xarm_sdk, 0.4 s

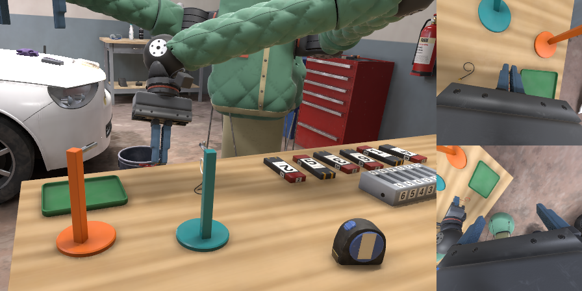R 807 -353 325, 0 0 -100, 0 -100 0, 110. L 825 -86 90, 48 14 -87, 52 -84 15, 5. Camera 1415 145 340, -93 -18 -33, -22 97 6
right.set_servo_cartesian([806.9, -353.0, 325.3, -180.0, 0.2, 0.0])
right.set_gripper_position(850)
left.set_servo_cartesian([824.9, -85.5, 90.2, 170.1, -28.5, 36.3])
left.set_gripper_position(39)

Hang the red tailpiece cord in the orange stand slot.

right.set_servo_cartesian([806.6, -353.1, 325.4, -180.0, 0.1, 0.0])
left.set_servo_cartesian([858.9, -104.4, 119.8, 168.7, -43.9, 26.7])
left.set_gripper_position(46)
